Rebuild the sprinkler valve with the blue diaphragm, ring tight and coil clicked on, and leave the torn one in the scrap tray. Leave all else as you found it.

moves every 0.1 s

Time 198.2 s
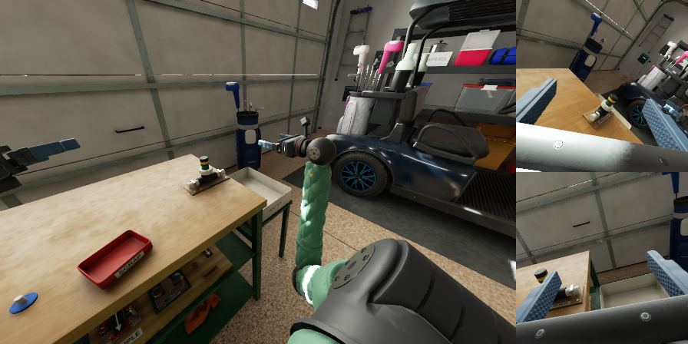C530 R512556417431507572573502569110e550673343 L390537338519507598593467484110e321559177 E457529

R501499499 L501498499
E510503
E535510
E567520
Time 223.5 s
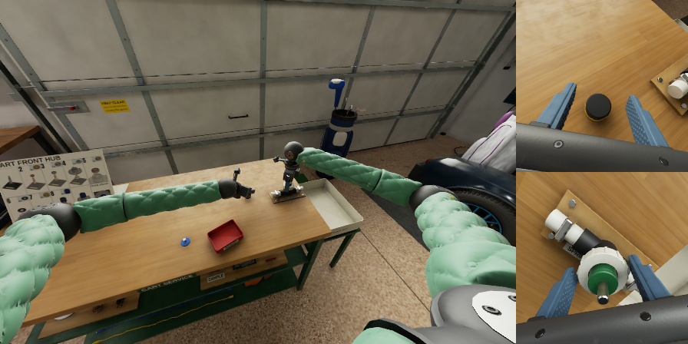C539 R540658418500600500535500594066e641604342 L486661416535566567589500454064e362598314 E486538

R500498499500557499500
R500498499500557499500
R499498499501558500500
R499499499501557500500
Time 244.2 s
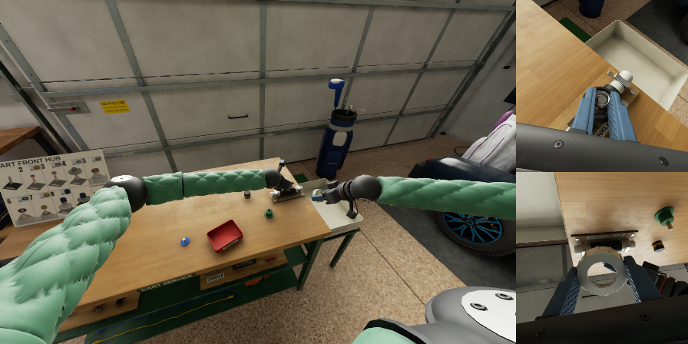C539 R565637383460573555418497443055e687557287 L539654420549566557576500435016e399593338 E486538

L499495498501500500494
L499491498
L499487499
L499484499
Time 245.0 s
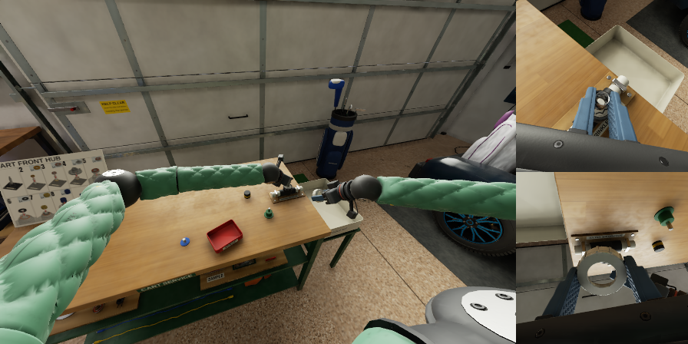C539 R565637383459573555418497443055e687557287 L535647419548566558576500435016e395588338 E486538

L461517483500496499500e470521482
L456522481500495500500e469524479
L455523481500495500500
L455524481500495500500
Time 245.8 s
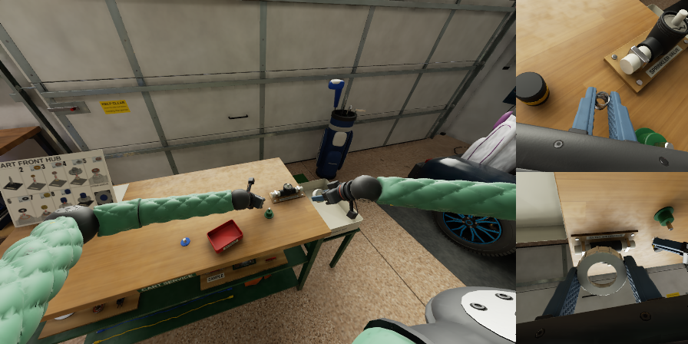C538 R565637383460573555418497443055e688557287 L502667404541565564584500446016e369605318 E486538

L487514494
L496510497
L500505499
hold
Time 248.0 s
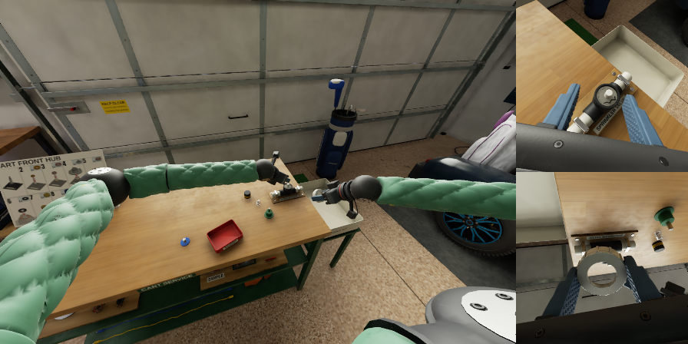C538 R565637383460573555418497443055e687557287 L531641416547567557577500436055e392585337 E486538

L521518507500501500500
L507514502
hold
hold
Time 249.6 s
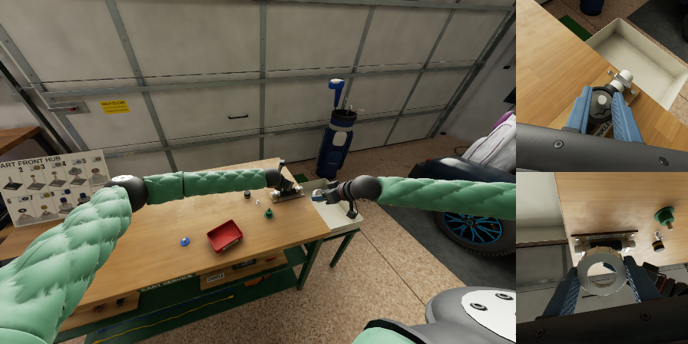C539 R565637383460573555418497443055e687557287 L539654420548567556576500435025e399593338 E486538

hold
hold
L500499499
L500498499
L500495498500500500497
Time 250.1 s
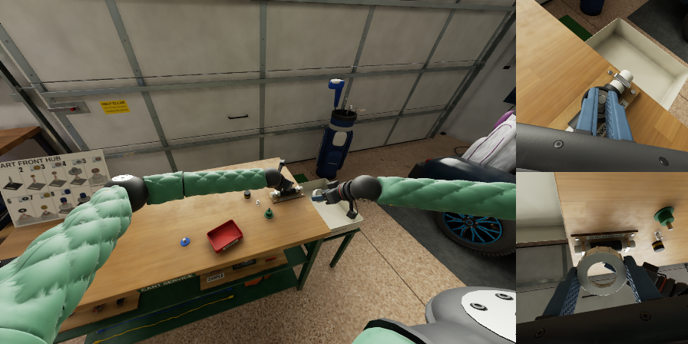C538 R565637383460573555418497443055e687557287 L539654420548567556576500435011e399593338 E486538

L499491498500500500497
L499486499500500500497
L497484497
L487489488
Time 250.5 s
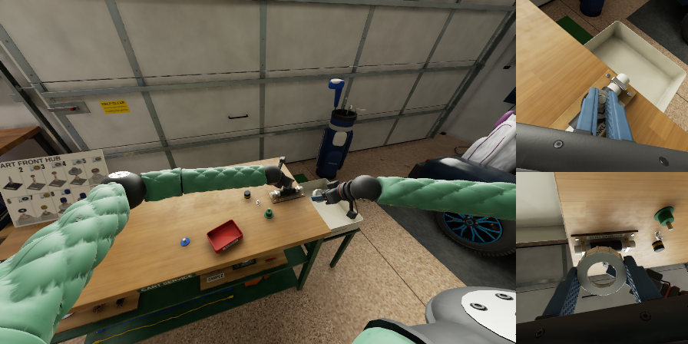C539 R565637383460573555418497443055e687557287 L539650420548567556576500435011e398590338 E486538

L474496477
L463501468501498499500e466513483
L458503463500496499500e461517478
L456505461500494500500e461517476
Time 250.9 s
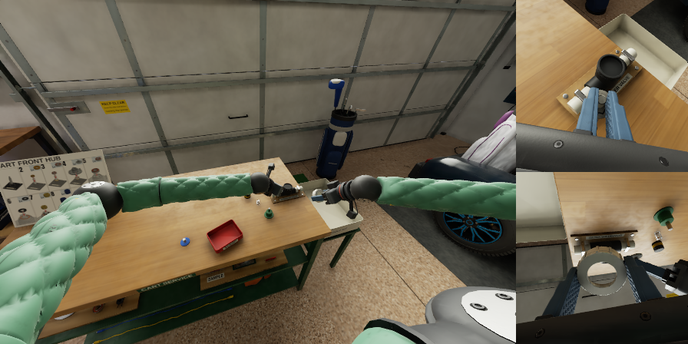C539 R565637383459573555418497443055e687557287 L526650408547567558578500437011e383593331 E486538

L457504462500494500500e463514475
L457504462500494500500e464512474
L457505462500495500500e463510472
L457505462500495500500e464510470
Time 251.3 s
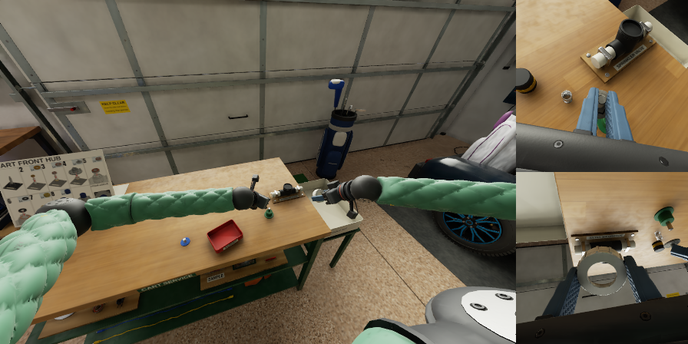C538 R565637383460573555418497443055e688557287 L508652392542567562583500444011e367598319 E486538

L456505462500495500500e463509468
L456505462500495500500e464507467
L456506461500496500500e464506464
L457505462500496500500e466505462
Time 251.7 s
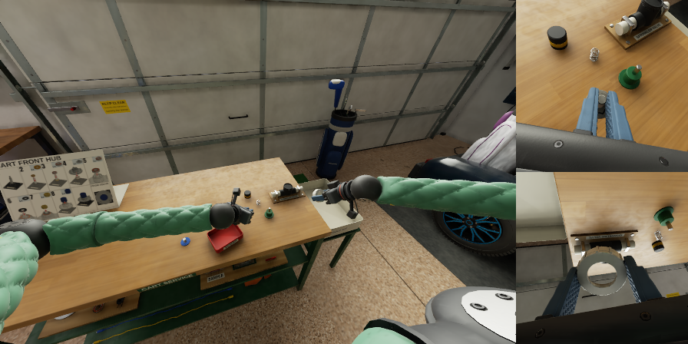C538 R566637383460573555418497443055e688557287 L488655374537566565587500450011e350602304 E486538

L457505462500495500500e467504461
L457505462500495500500e467502459
L459505464500496500500e470500459
L463505468499497500500e474499461
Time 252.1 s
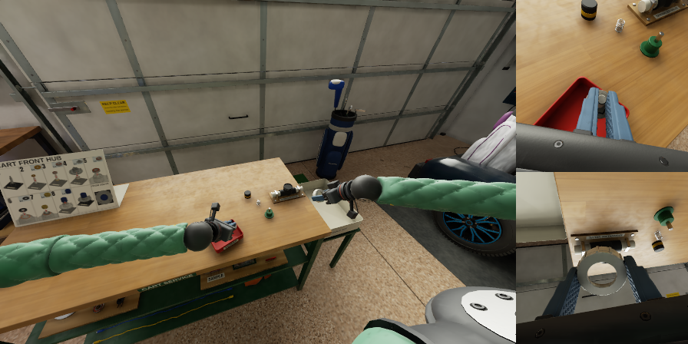C538 R566637383460573555418497443055e688557288 L471658358533566567590500456011e336603285 E486538

L472503476500497500500e481498471
L485501486e491498486
Le498499497
hold
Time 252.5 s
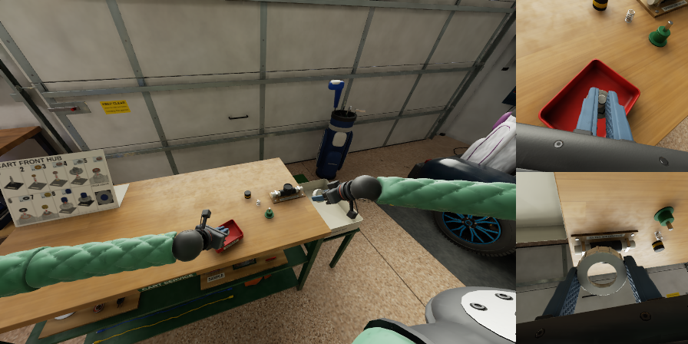C538 R566637384460573555418497443055e688557288 L466659354531567568591500458011e331602277 E486538

hold
L499508499
L499517498500500500500
L499520498
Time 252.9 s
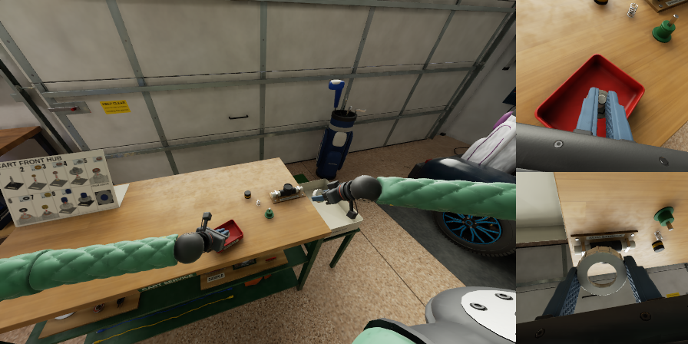C538 R566637384460573555418497443055e688557288 L466664354531567568591500458011e331604276 E486538

L499517499
L499512499
L500509499
L500505499
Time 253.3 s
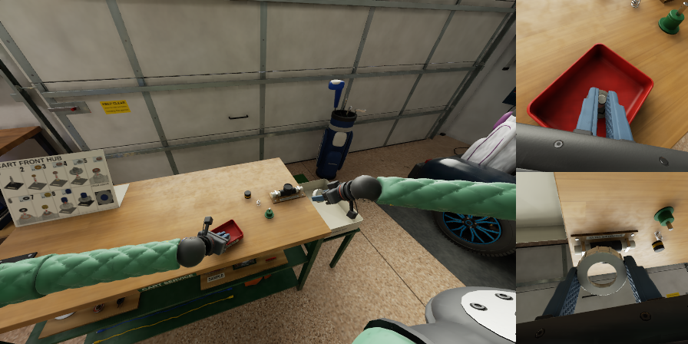C538 R566637384460573555418497443055e688557288 L466669354531567568591500458011e332607275 E486538

L499501499
hold
hold
L499499499500500500516
hold
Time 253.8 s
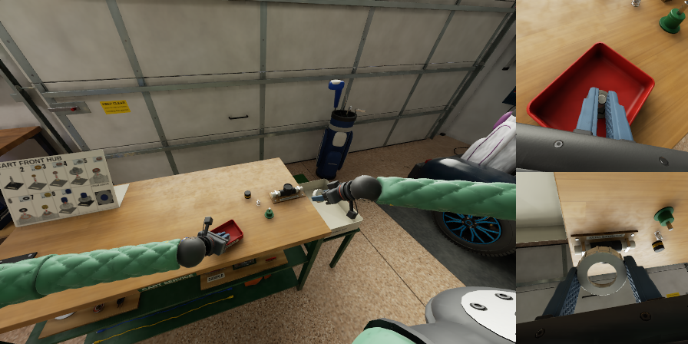C538 R566638384460573555418497443055e688557288 L465669354531567567591500458019e332608275 E486538

hold
hold
L499497499500500500529
L492488498
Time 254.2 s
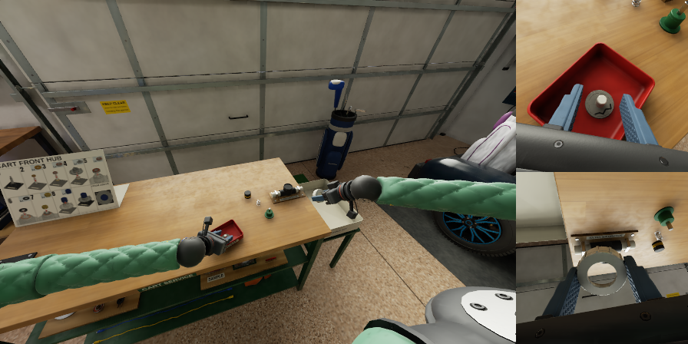C538 R566637384460573555418497443055e688557288 L465669354531567567591500458048e332607275 E486538

L482479497500499500500
L467479495500494500500
L455486494500489500500
L449493495500487500500
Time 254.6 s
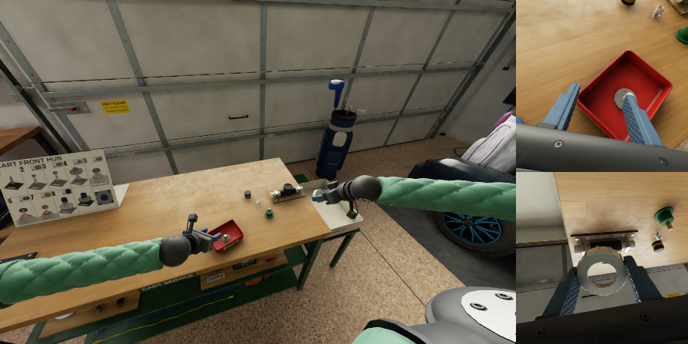C538 R566637384459573555418497443055e688557288 L450662352524567570595500468056e325601266 E486538

L448497495500488500500
L447500494500489500500
L449501494500489500500
L457500495500491500500
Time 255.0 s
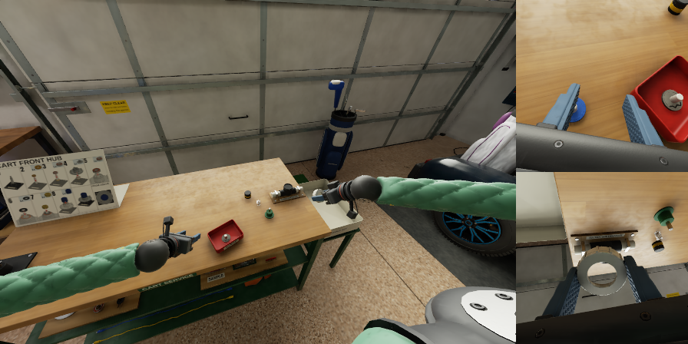C538 R566637384460573555418497443055e688557288 L429662350512567573599500484056e317595250 E486538

L469500496500493500500
L482500498
L494499499
hold
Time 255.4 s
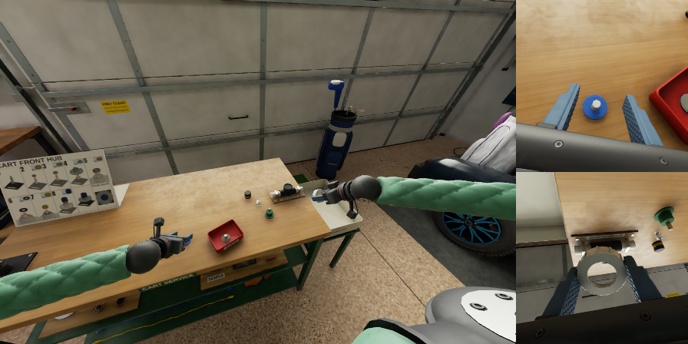C538 R566638384460573555418497443055e689557288 L423662350509567573599500488056e315593244 E486538

hold
L499507499500500500470
L498515500
L498517500
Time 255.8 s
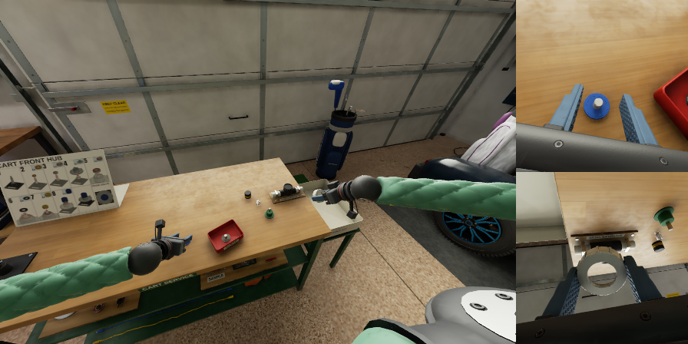C538 R566638384460573555418497443055e688557288 L423666350509567573599500488037e316594244 E486538

L499514500
L499509500
L499505499
hold
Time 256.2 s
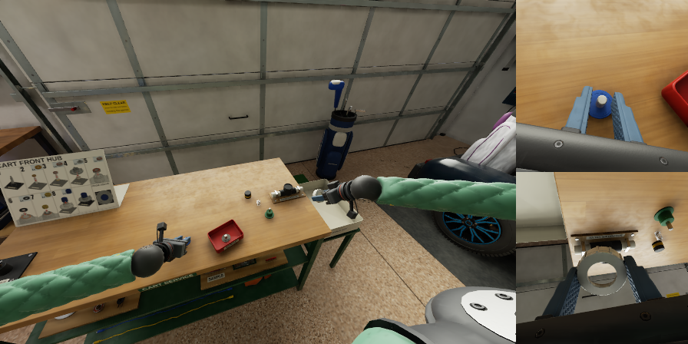C538 R566638384460573555418497443055e689557288 L422670350509567573599500488026e316596244 E486538

hold
L500499499500499500482
hold
hold
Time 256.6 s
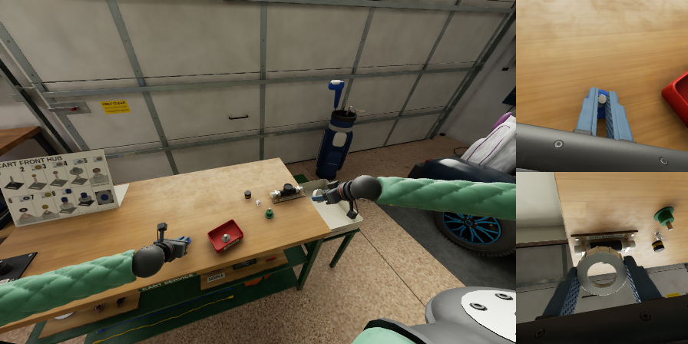C538 R566638384460573555418497443055e688557288 L422670350508568573599500489011e317597244 E486538

hold
L500497500
L506490503501500500497
L514483507500500500497
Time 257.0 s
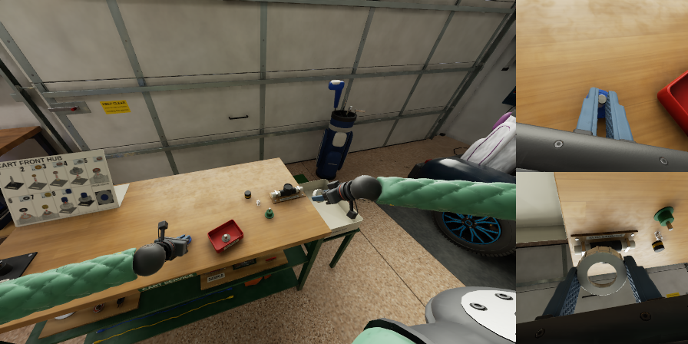C538 R566637384460573555418497443055e689557288 L424668351508567574599500489011e317597245 E486538

L526480515500500500497
L536480523500501500500e518507548
L544482527499504501500
L546486526498507501500
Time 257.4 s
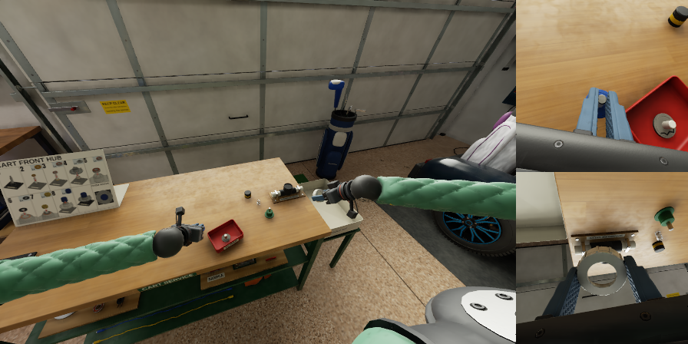C538 R566637384460573555418497443055e688557288 L440660361511568572599501485011e323599262 E486538

L549487526497510501500
L548489525497510501500
L548489526498510501500
L547490526498509501500
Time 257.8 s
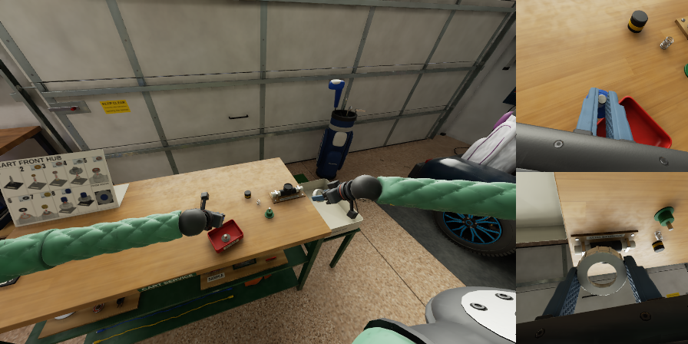C538 R566637384460573555418497443055e688557288 L460656373519571567596501471011e333599283 E486538

L548490527498509501500
L547491526498508501500
L548492526498507501500
L546492526498507501500
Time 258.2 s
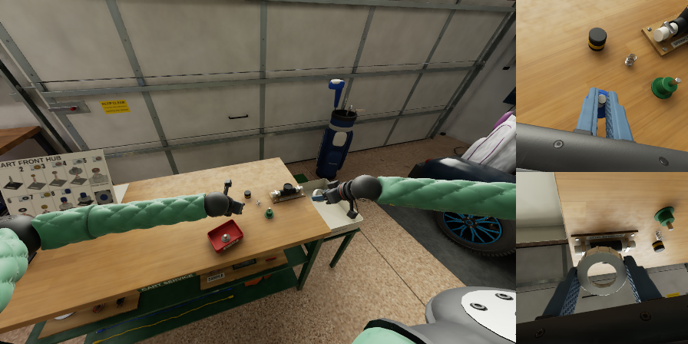C538 R566637383460573555418497443055e688557287 L480653385525574562592502461011e348597303 E486538

L547492526498507500500
L546492526498507500500
L547493526498508501500
L547492526498509501500
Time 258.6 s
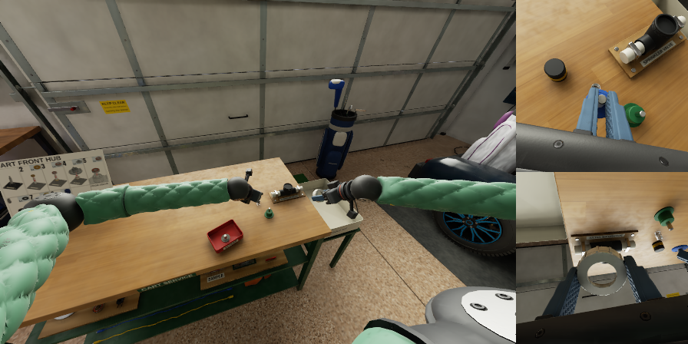C538 R565637383460573555418497443055e688557287 L500651397531577556587501450011e364593319 E486538

L547493525498509501500
L546493525498509501500
L546494525497510501500
L546494525497511501500
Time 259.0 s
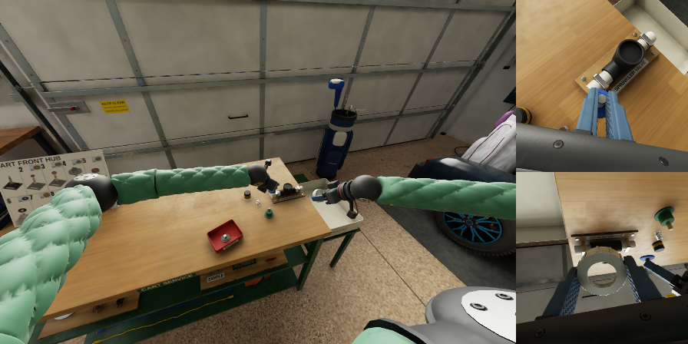C538 R565637383460573555418497443055e688557287 L520649408537579548579500438011e382587332 E486538

L546495525498507501500
L546495526
L537499521
L527502516
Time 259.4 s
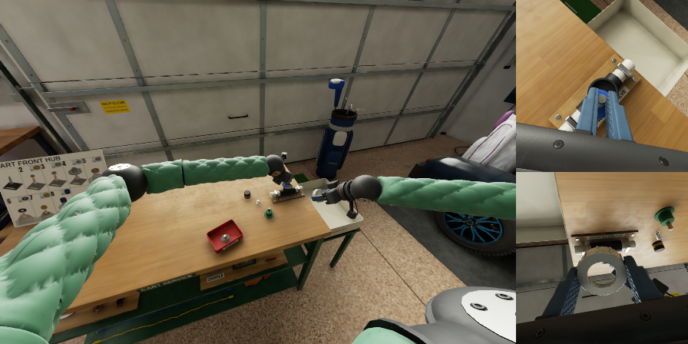C539 R565637383460573555418497443055e687557287 L537649419538581545576500435011e401584340 E486538

L513502508
L503499501
hold
hold
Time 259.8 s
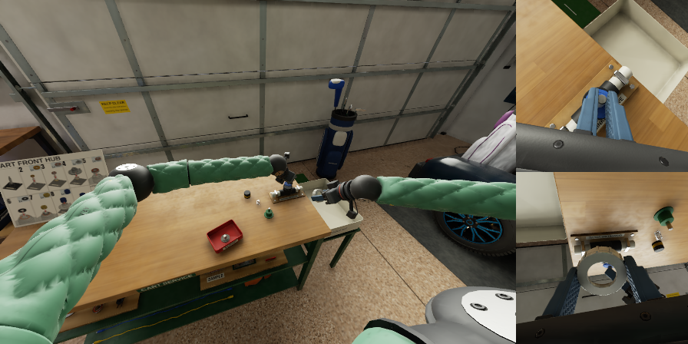C539 R565637383460573555418497443055e687557287 L539649420539580545576500435011e405585342 E486538

hold
hold
L500505499500501500500
L500509499
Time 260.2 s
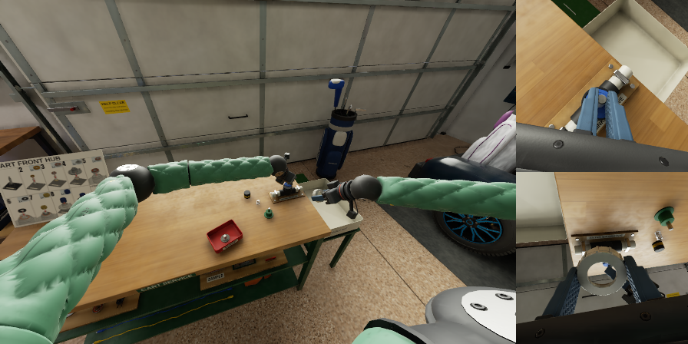C539 R565637383460573555418497443055e687557287 L540651420539580545576500434011e405585342 E486538

L500507500
L501501502
L501500501501500499500
L500501500503500498500
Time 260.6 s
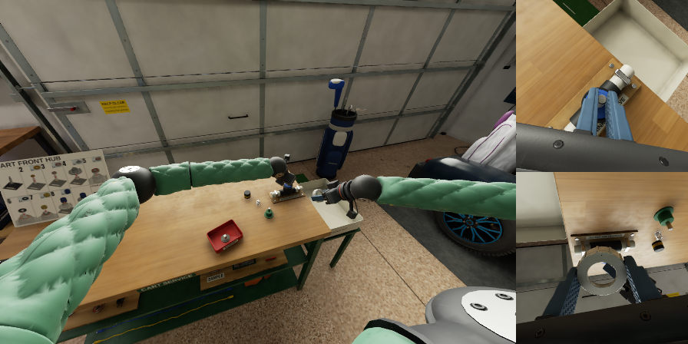C538 R565637383460573555418497443055e687557287 L540653421540580545575500434011e406587342 E486538

L499502499506500495500
L498503498508499492500
L498502498509500491500
L498500497508500493500
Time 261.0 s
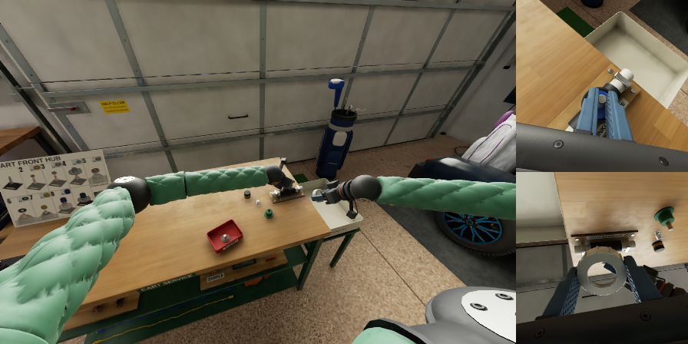C538 R565637383460573555418497443055e687557287 L540654421546571553576500435011e401594338 E486538

L499500497504500496500
hold
hold
L500499498500500500516
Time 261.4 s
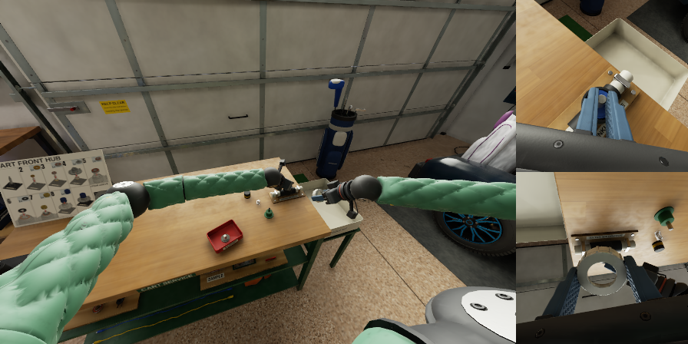C538 R565637383460573555418497443055e687557287 L539654420548567556576500435011e399598336 E486538

hold
hold
hold
L498497498500500500529
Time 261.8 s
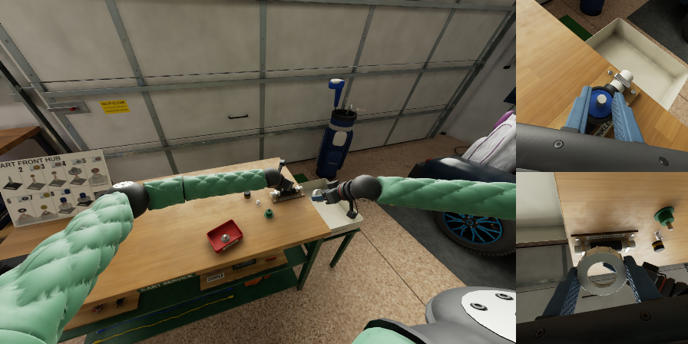C539 R565637383460573555418497443055e687557287 L539654420548567556576500435027e399598336 E486538

L488494494
L476493489500499500500
L463498484500497500500e472506487
L457505481501495500500e467516480
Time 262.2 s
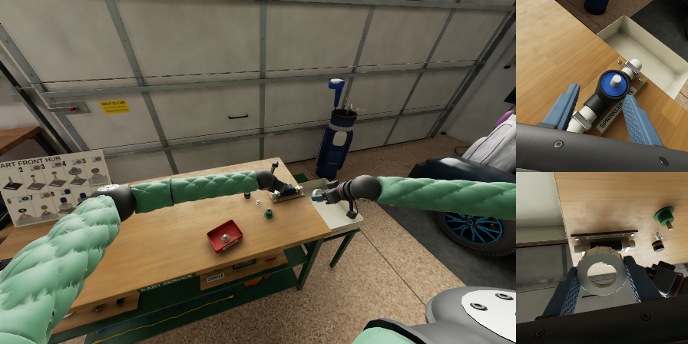C539 R565637383459573555418497443055e687557287 L528654415547567558578500437056e390598333 E486538

L454511480501494499500e466516478
L454514480501495499500e467515477
L456514481500495500500e468514476
L457514482500495500500
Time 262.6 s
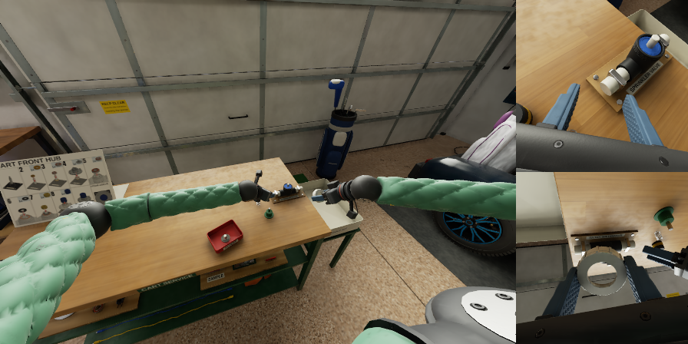C538 R565637383460573555418497443055e688557287 L510660407542566562583500444056e375605322 E486538

L463511484
L472508488501498500500
L485504493500498500500
L495501497500499500500
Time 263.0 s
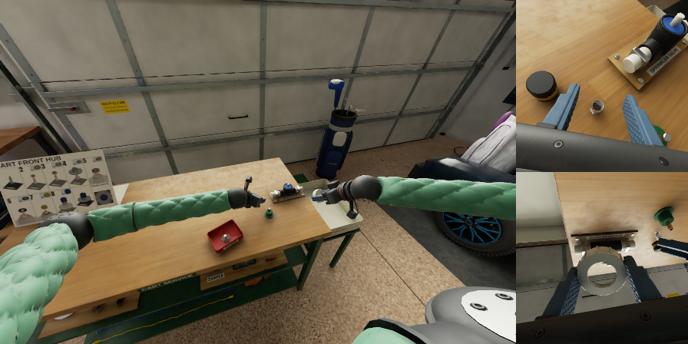C538 R566637383460573555418497443055e688557287 L501663403541566564584500446056e366607314 E486538

hold
hold
L499506499500500500476
L498514498
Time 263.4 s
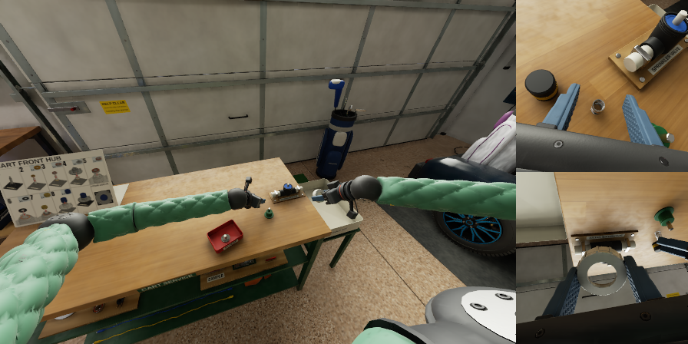C538 R565637383460573555418497443055e688557287 L500665403540566563584500446047e366608314 E486538

L498516498
L498514498
L499509499
L500504499
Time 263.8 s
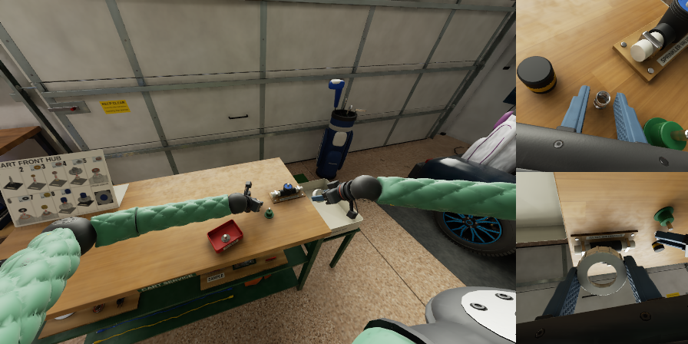C538 R565637383460573555418497443055e688557287 L500671403540566563584500446032e367611313 E486538

L500500499
hold
L499499499500500500480
L499498499
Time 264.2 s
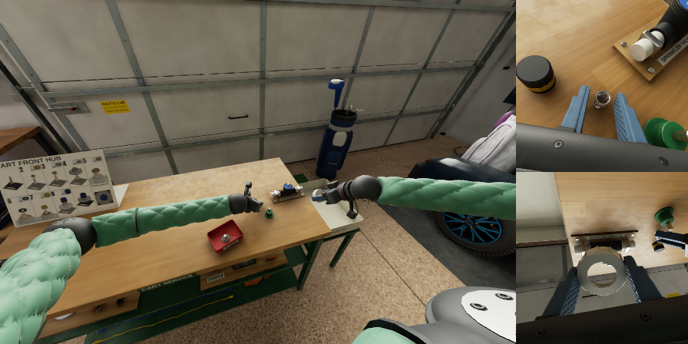C538 R565637383460573555418497443055e688557287 L500671403540566563584500446026e367612313 E486538

hold
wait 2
L499498499500500499494
L502494500
L506485502
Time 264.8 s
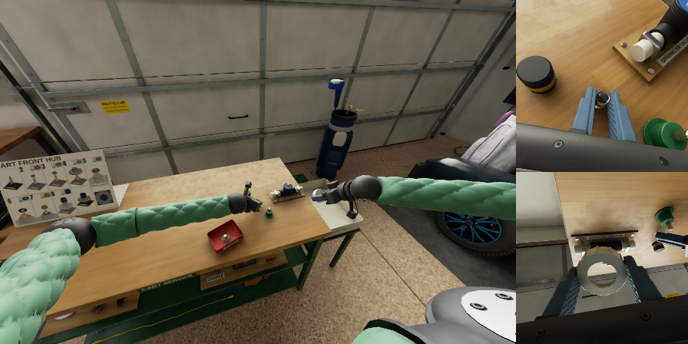C538 R565637383460573555418497443055e688557287 L500670403541566563584499446016e367611313 E486538

L516477506499501501500
L526472510497502503500e526479528
L536471514495503505500
L538473515494504505500
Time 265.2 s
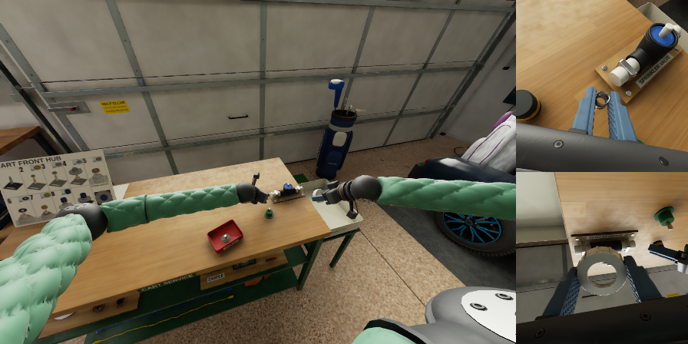C538 R566637383460573555418497443055e688557287 L508662407540568561583500445016e375603323 E486538

L541474516493505505500
L541475516493505505500
L540477516493505506500
L540479516492506506500e554475527
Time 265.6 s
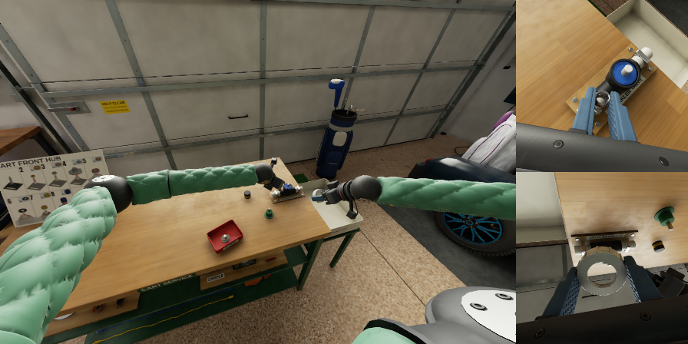C539 R565637383460573555418497443055e687557287 L527651415538578549579500438016e392589336 E486538

L537484514493505505500
L529492511
L518497507
L507499503
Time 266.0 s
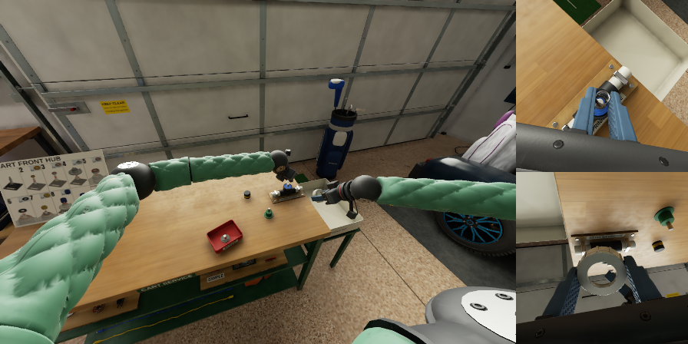C539 R565637383459573555418497443055e687557287 L539647421536583542576500435016e407584342 E486538

hold
hold
hold
hold
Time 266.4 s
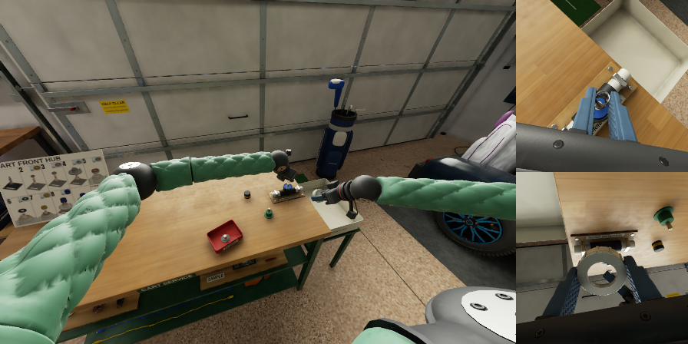C539 R565637383460573555418497443055e687557287 L540647421537583542576500435016e407584342 E486538

L500504498
L499508498
L497507497
L496502496501500500500
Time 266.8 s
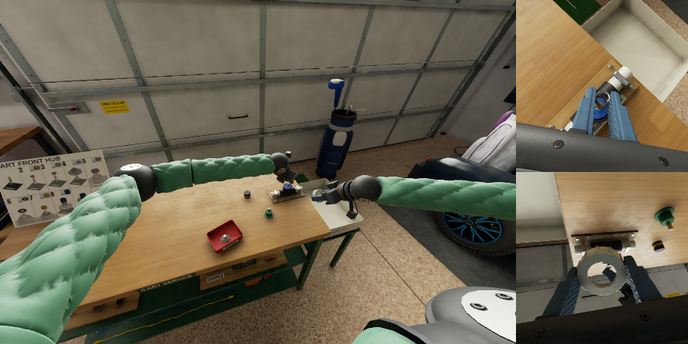C539 R565637383460573555418497443055e687557287 L540650421537583542576500435016e407586342 E486538

L496501496505500496500
L498502497509500492500
L498504497512500489500
L499504497512500489500
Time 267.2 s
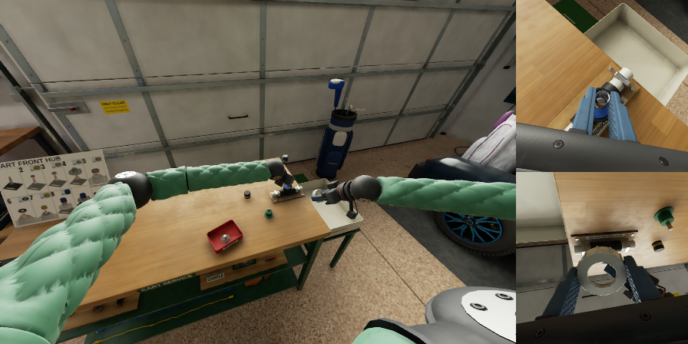C539 R565637383460573555418497443055e687557287 L539652420544574551576500435016e402592339 E486538

L499506498509500492500
L500505499505500496500
hold
hold
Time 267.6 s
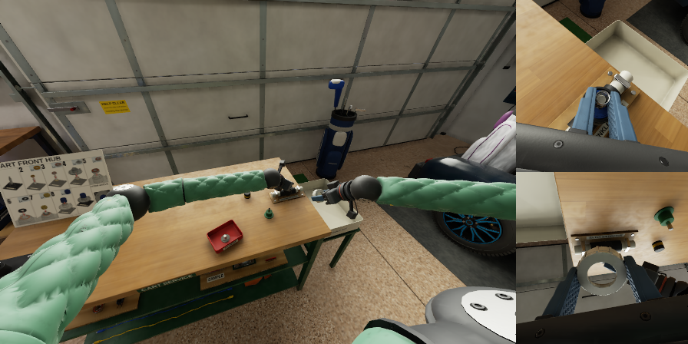C539 R565637383460573555418497443055e688557287 L540654420549566557576500435016e399600335 E486538

L499499498
hold
hold
hold
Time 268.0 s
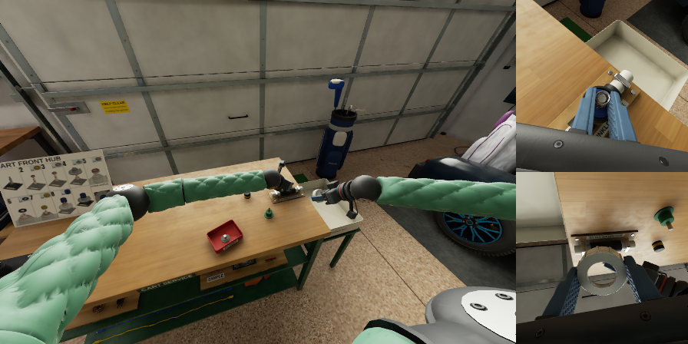C538 R565637383460573555418497443055e687557287 L539655420549566557576500435016e399600335 E486538

L499498499
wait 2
L499498498500500499516
hold
L499498499
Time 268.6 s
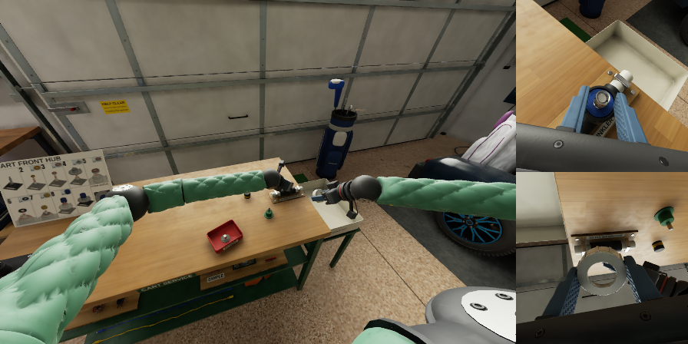C538 R565637383460573555418497443055e687557287 L539654420549566557576500435032e398600335 E486538

hold
L495497493500500500527
L488496483
L479497473
